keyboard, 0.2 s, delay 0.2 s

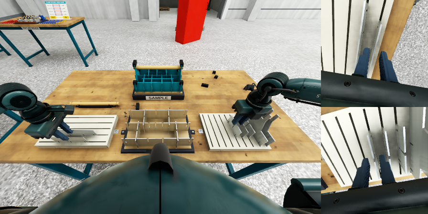R 353 419 288, 0 100 0, 100 0 0, 20. L -381 409 218, 0 100 0, 0 0 -100, 20. Base. Head 0 48. Camera 507, 0 74 67, 100 0 0

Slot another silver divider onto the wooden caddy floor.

R> f6
